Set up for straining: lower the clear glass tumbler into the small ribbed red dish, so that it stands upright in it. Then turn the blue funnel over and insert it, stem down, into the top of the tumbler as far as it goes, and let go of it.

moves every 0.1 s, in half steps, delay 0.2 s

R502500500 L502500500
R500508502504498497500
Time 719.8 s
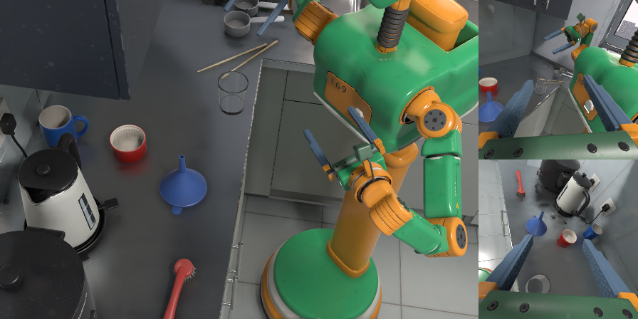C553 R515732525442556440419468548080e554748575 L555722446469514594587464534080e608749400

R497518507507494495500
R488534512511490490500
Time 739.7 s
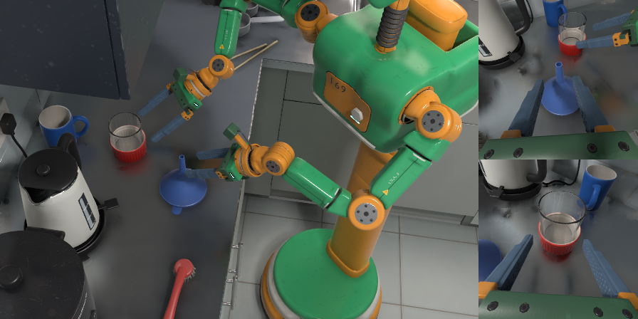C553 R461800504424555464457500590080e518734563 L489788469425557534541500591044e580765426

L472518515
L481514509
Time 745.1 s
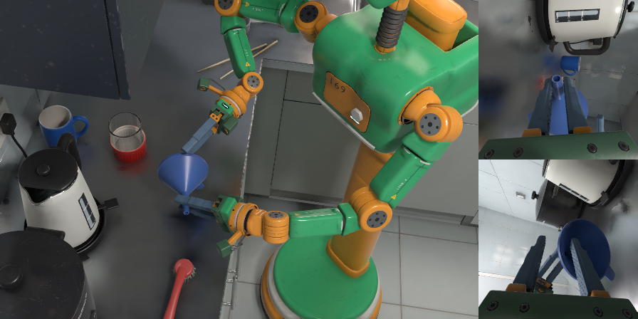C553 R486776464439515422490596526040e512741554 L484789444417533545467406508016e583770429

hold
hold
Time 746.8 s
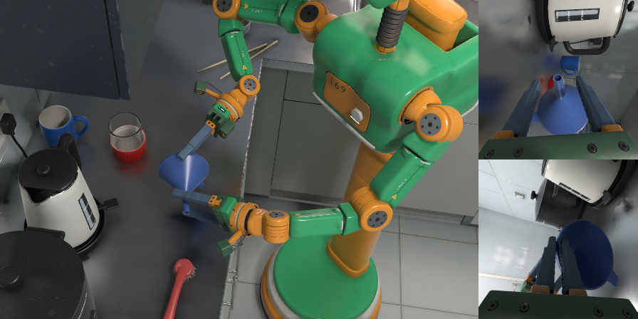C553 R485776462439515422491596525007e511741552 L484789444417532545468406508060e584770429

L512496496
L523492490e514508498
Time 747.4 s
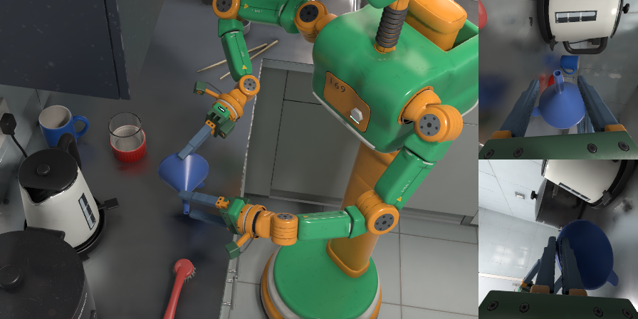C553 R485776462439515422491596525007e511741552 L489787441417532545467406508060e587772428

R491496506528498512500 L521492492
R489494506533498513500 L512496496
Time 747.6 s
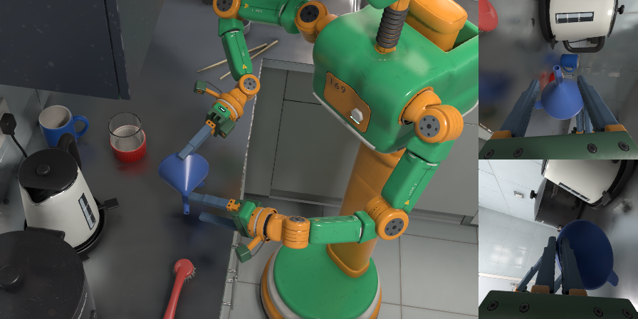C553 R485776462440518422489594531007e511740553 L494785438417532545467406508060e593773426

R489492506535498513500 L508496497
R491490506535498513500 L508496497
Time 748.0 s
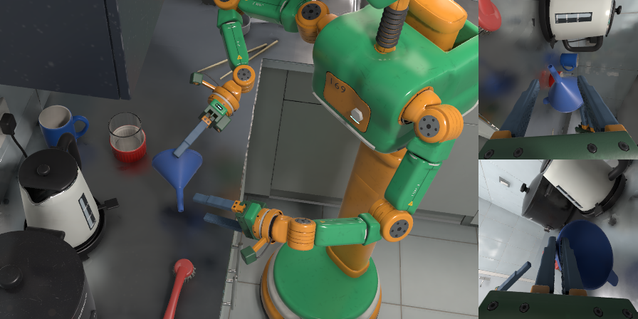C553 R482775463439530427481584550007e511737554 L496784437417533545467406508060e594773425

R488488504535498513500 L506498497
R488488504535500513500 L506498497
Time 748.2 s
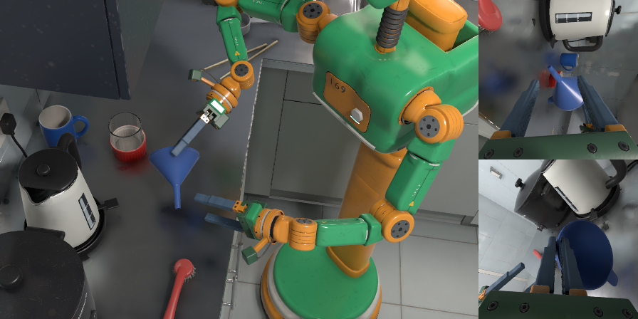C553 R480774464438536431477576561007e511735553 L496784437417532545467406508060e594773425

R486486502535500513500 L506498499
R487486504535500513500e483476470 L506498499
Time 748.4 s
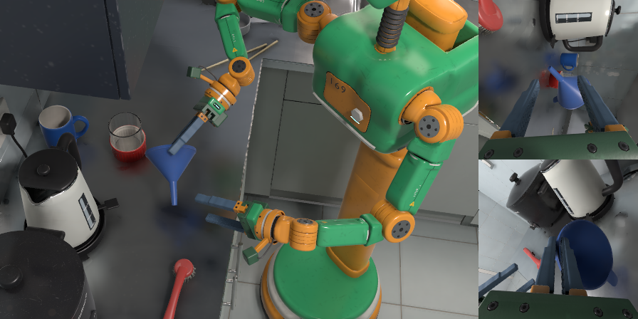C553 R478773464436543437472564572007e509733551 L497784437417533545467406508060e595773424

R485484507535500513500 L506498499
R485482507536500512500 L506498499
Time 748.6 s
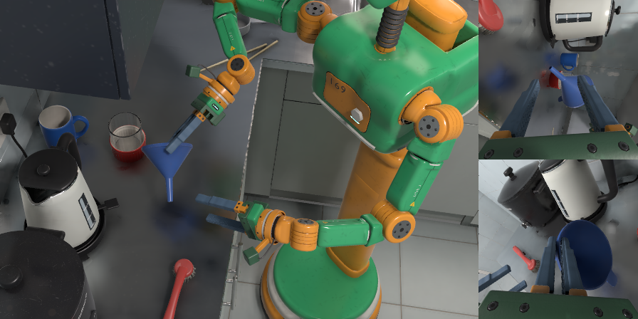C553 R477772465434548443469553579007e507730549 L497784437417533545467406508060e595774424

R485482507536502512500
R483482509536502512500
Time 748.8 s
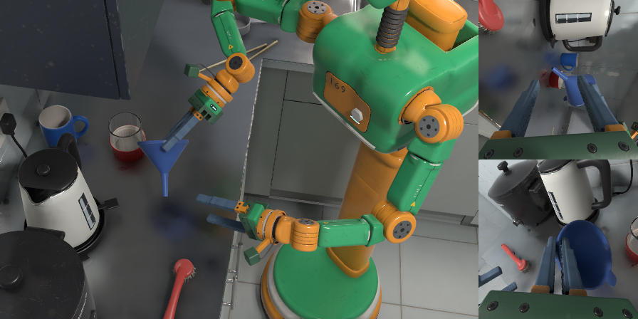C553 R475770465432551447468543584007e507729547 L497784437417532545467406508060e595773424

R481480509536502510500 L504500501
R480480511536502508500
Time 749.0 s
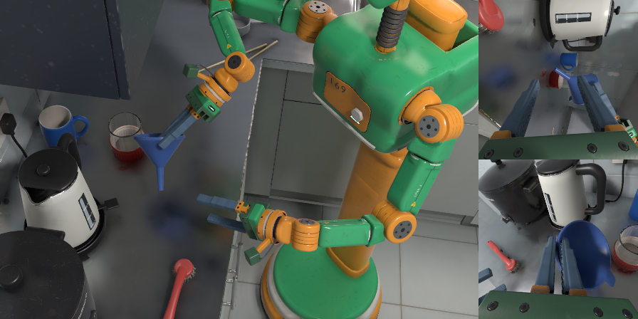C553 R473768466429556457466526590007e505725542 L497784437417532545467406508060e595773424

R476478516536502508500
R475478518536502508500
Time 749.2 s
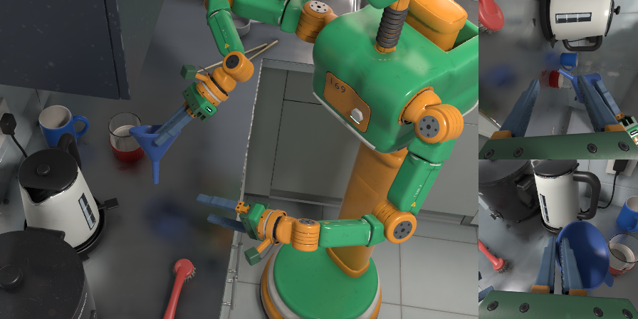C553 R470766468427559465466513593007e504722538 L498784437417532545467406508060e596774424

R471476523536502508500 L504498501
R468476528537502506500
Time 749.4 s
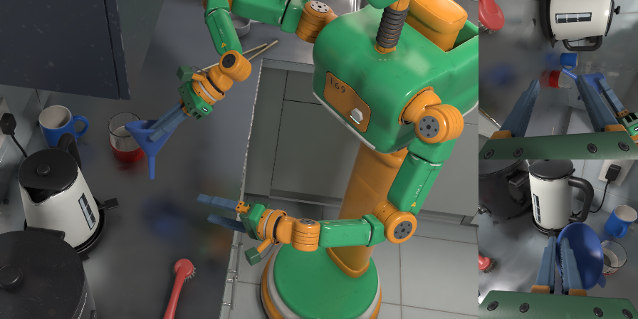C553 R468764469425560472466503594007e504721537 L498784437417532545467406508060e596774424

R463478536537504502500 L502500502
R460480543535504500500
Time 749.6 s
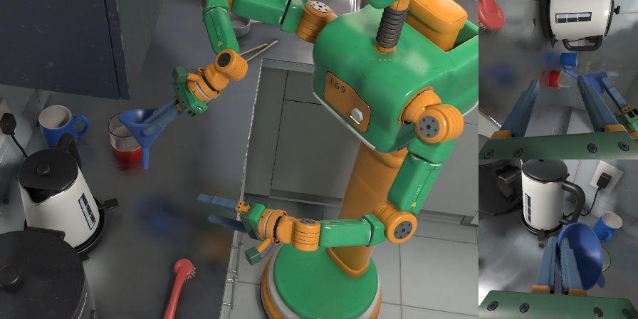C553 R464762472424562480467489594007e503719535 L498784437417532545467406508060e596774424

R457486548530502497500 L502500502
R460492551523502494500e505486507 L503500504
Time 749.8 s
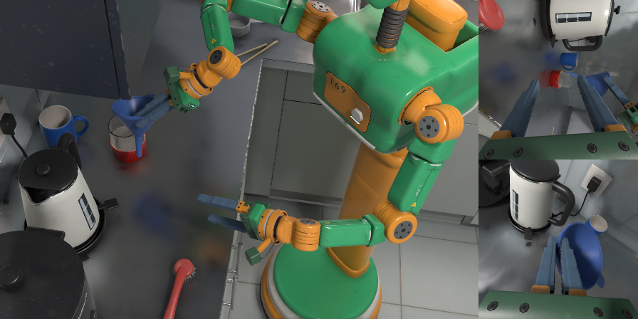C553 R459759477424564492469474591007e504716533 L498784437417532545467406508060e596774424

R467502544515502495500e504494510 L505500503
R479510532510502496500
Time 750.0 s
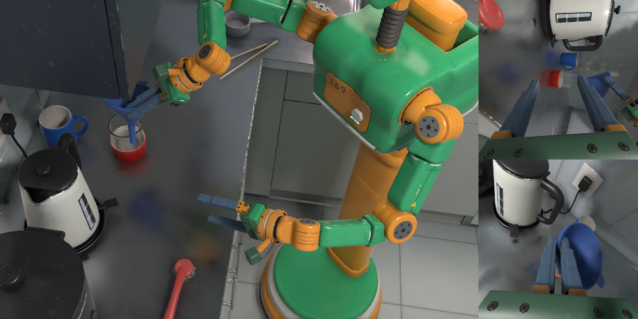C553 R454759482425567499468466589007e504715534 L498784437417532545467406508060e596774425

R491512518506502497500 L506498499
R497506509
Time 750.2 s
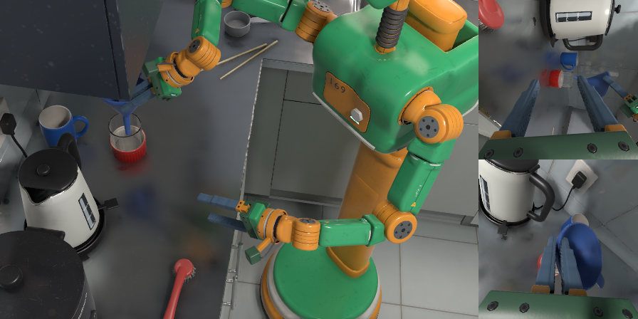C553 R451759485426567501468463588007e504714535 L498784437417532545467406508060e596774425

R502502502
hold
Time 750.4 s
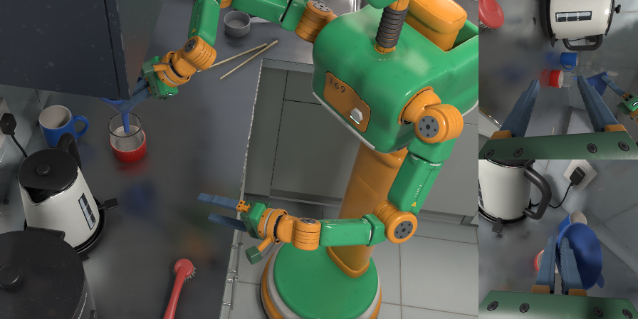C553 R450761487427568503469462587007e504715536 L498784437417532545467406508060e596774425

hold
R502504500504500501500
R500508502510500500500
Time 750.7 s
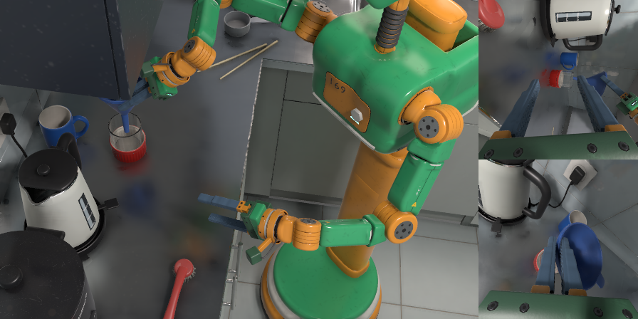C553 R450761487427568503469462587007e504715536 L498784437417532545467406508060e596774424

R500512502514500502500
R499516504519500503500
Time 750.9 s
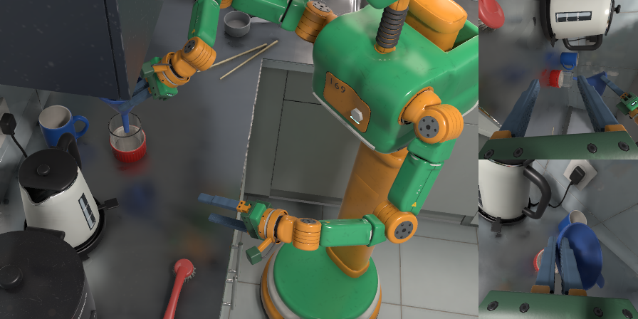C553 R450762487427568505469460586007e504715534 L498784437417532545467406508060e596774424

R499524504521500503500
R499532504521500503500
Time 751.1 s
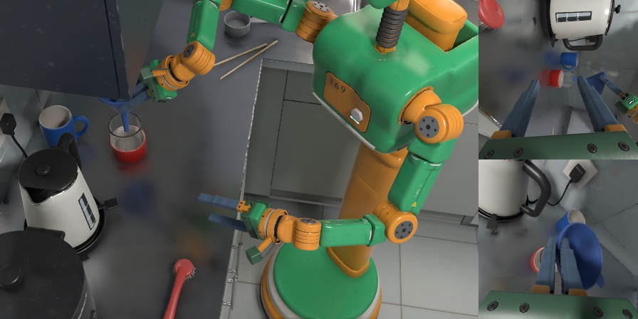C553 R450763487426567508469455584007e503716532 L498784437417532545467406508060e596774424

R498544502514500502500
R500556502508500501500
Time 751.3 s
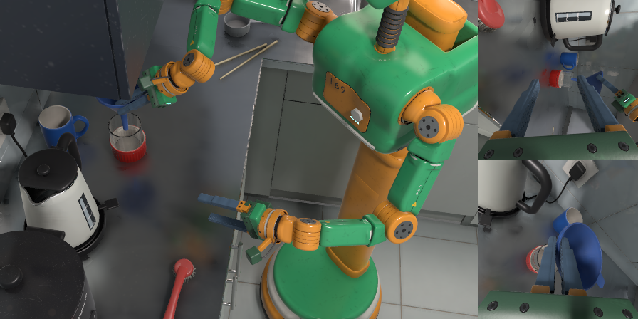C553 R449765487426566513469450581007e503716530 L498784437417532545467406508060e596774424

R502558502
R504550501
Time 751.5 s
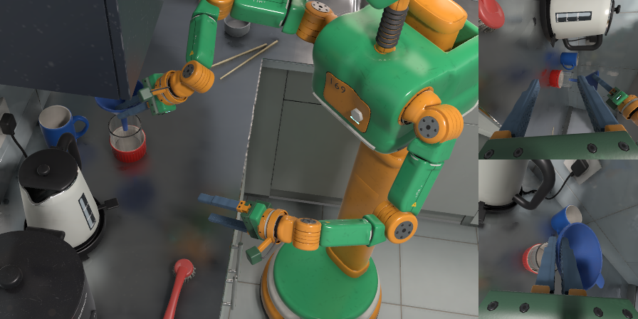C553 R449771488425564517470445578007e502719527 L498784437417532545467406508060e596774424

R504540501
R504528501
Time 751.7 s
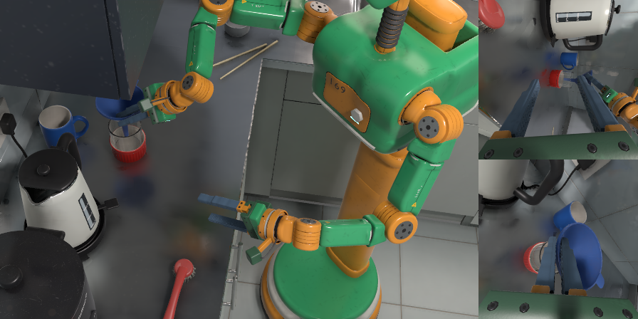C553 R449776488425564517470444577007e502721526 L498784437417532545467406508060e596774424

R504520501
R502514500
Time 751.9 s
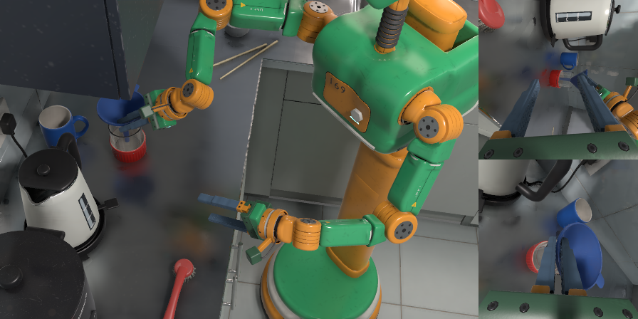C553 R449781488425564517470444577007e502723525 L498784437417533545467406508060e596774424

R502510500
R502506500
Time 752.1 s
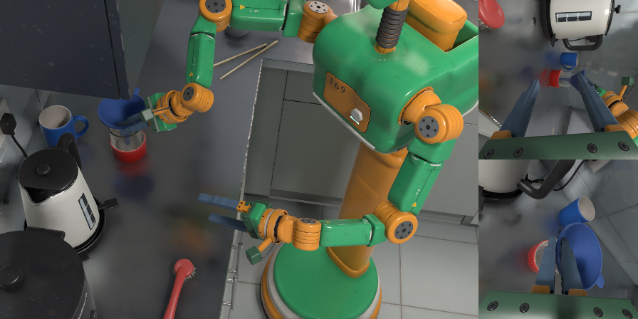C553 R449783488425564517469444577007e502724525 L498784437417532545467406508060e596774424

R504504499
R504504501
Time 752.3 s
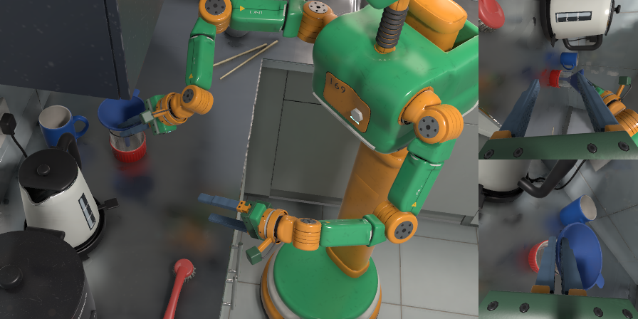C553 R449785488425564517469444577007e502725525 L498784437417532545467406508060e596774424

R504504501500500500500
hold
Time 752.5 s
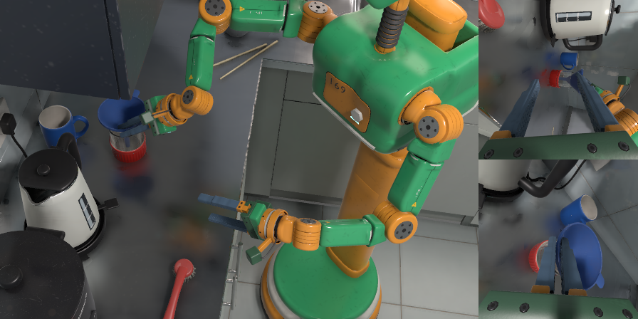C553 R449785488425564517470444577007e502725524 L498784437417532545467406508060e596774424

hold
hold
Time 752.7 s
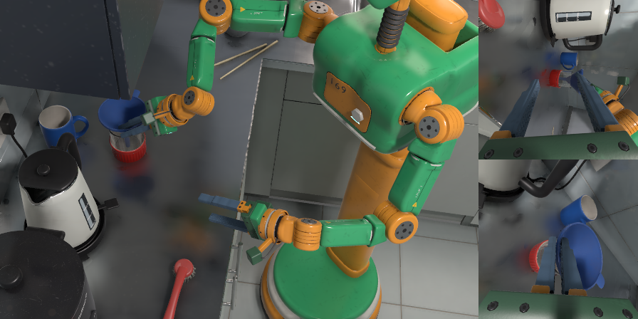C553 R449785487425564517470444577007e502725524 L498784437417532545468406508060e596774425

R500500502500500500500
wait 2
R502500502
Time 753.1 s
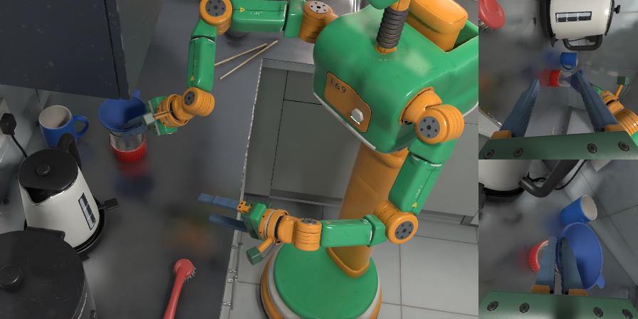C553 R449785487425564517470444577007e501725524 L498784437417532545467406508060e596774424

hold
hold
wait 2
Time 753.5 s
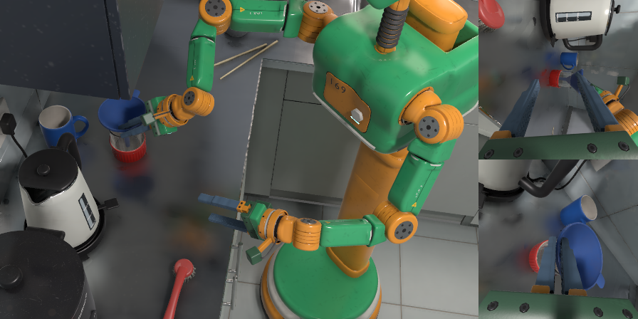C553 R449785487425564517470444577007e502725524 L498784437417532545467406508060e596774424

hold
R502500502500500500525
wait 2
R502498500
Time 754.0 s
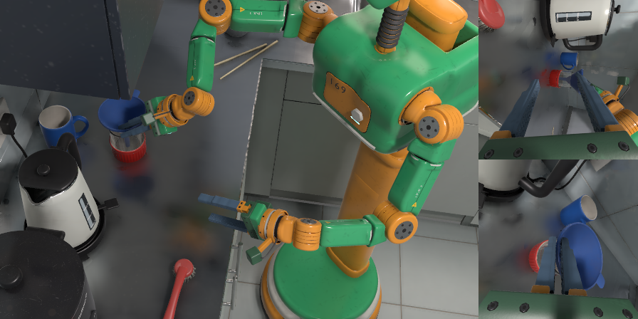C553 R449785488425564517470444577026e501725524 L498784437417532545467406508060e596774424

R510492498
R520486497
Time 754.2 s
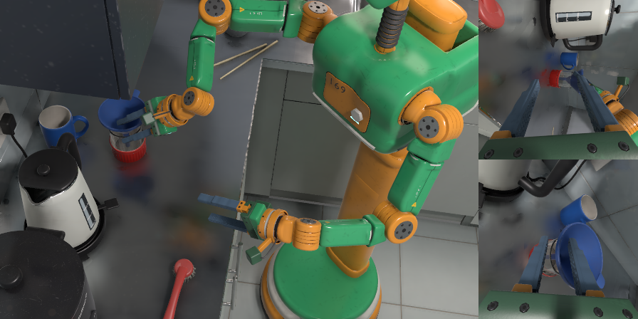C553 R449785488425564517470444577032e501725524 L498784437417532545467406508060e596774424

R534474494500500498500
R545458491
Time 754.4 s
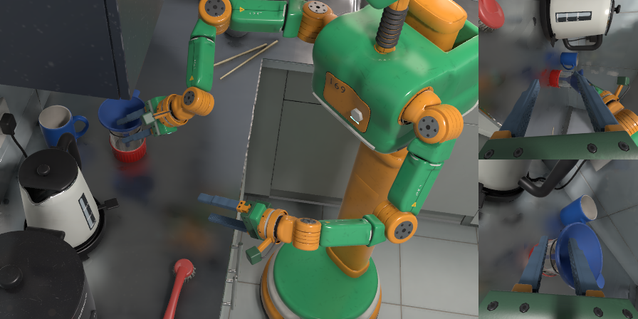C553 R449785488425564517470444577032e502725524 L498784437417532545467406508060e596774424

R553450487
R553448487
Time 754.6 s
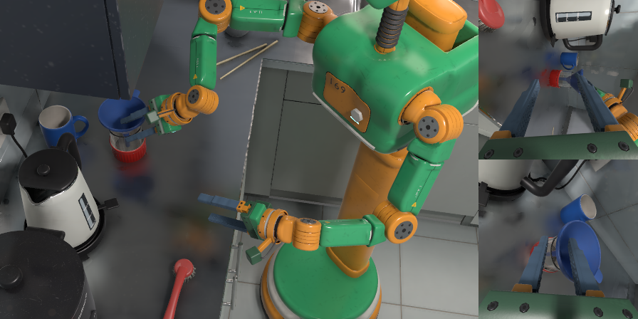C553 R452782487425564517469444577032e502724525 L498784437417532545467406508060e596774424

R547454488
R535464492
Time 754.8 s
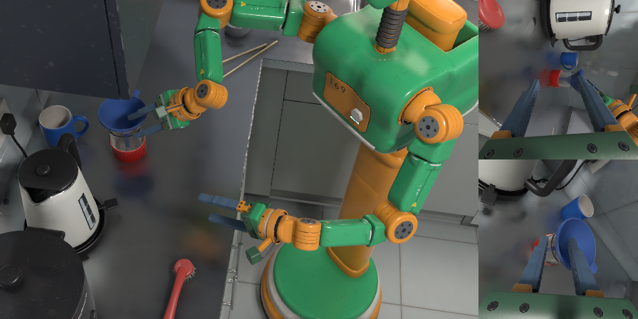C553 R458777486425564517469444577032e502721525 L498784437417532545467406508060e596774424

R522478496
hold
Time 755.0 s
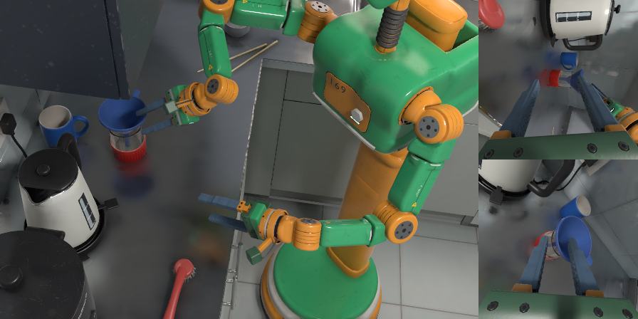C553 R462772485425564517469444577032e502719524 L498784437417532545468406508060e596774424

hold
hold
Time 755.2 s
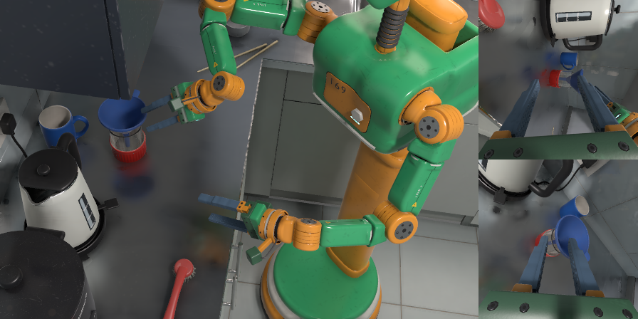C553 R465769484425564517469444577032e502717524 L498784437417532545467406508060e596774424

hold
hold
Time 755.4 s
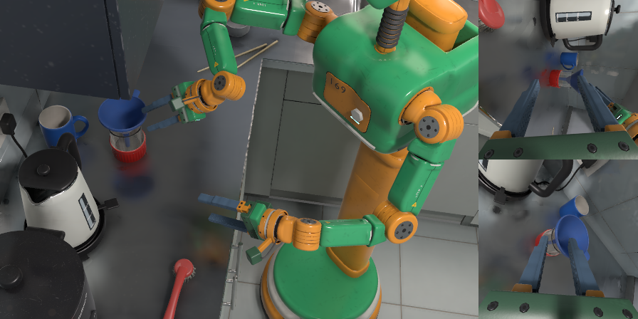C553 R465769484425564517469444577032e502717524 L498784437417532545467406508060e596774424

hold
hold
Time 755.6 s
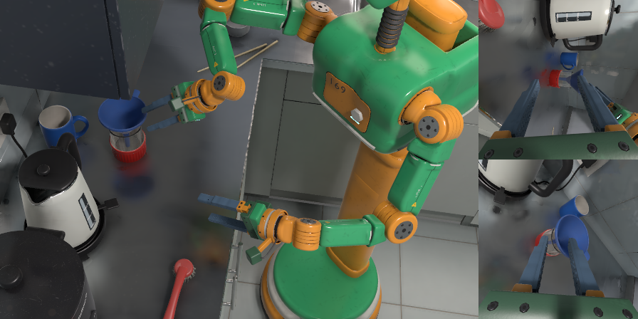C553 R465769484425564517470444577032e502717524 L498784437417532545467406508060e596774424

hold
hold
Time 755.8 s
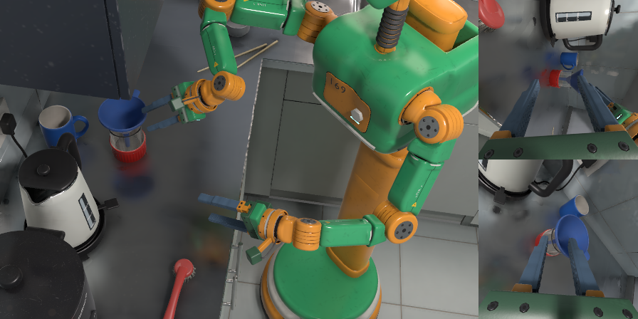C553 R465769484425564517470444577032e502717524 L498784437417532545467406508060e596774424

hold
hold
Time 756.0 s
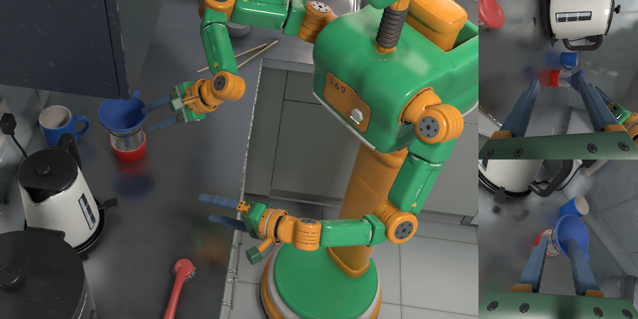C553 R465769484425564517470444577032e502717524 L498784437417532545467406508060e596774424

done
